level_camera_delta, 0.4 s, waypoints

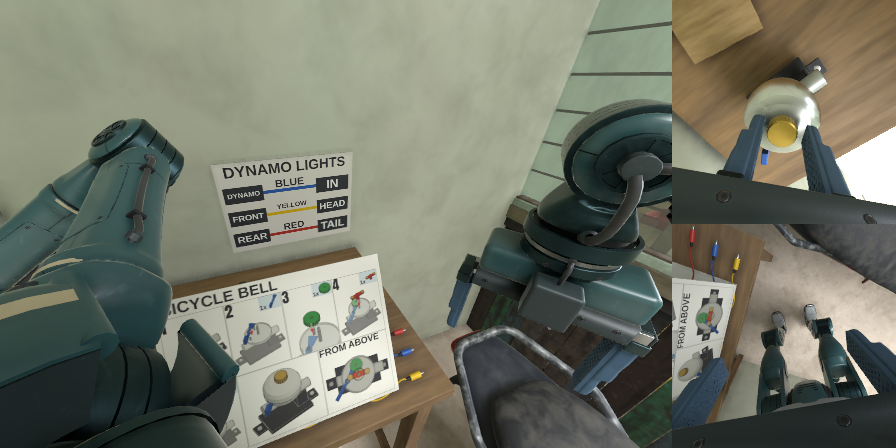R 194 252 168, 0 100 0, 79 0 -62, 110. L -487 456 193, 0 100 0, 86 0 -51, 36. Base. Camera 589, 0 51 86, 100 0 0

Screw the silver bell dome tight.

R500500500 L498500500500403500500 B500500500
